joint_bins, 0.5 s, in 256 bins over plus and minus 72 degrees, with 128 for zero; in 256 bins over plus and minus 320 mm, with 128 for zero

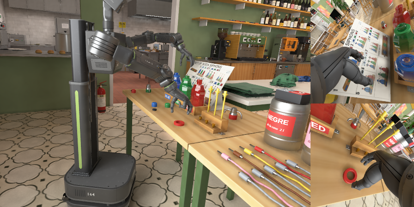R joints 101 72 -123 116 47 -46 65, 502 -321 818, 0 0 -100, 100 -2 0, 63, tips 12 2 104, 20 77 105, 5 77 105, -8 33 55, -18 33 50. L joints 116 60 -110 109 84 -56 32, 543 220 992, 0 0 -100, -93 36 0, 63, tips 13 -2 105, 20 -77 105, 5 -77 105, -8 -34 55, -18 -32 49. Torso joints 640. Base. Camera 452 -1272 1123, -7 96 -28, 99 9 5

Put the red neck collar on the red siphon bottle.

123 128 132 127 126 128 128 199 128 128 128 128 128 128 128 128 128 128 128 128 128 128 128 128 128 128 128 128 128 128 199 128 128 128 128 128 128 128 128 128 128 128 128 128 128 128 127 128 128 128
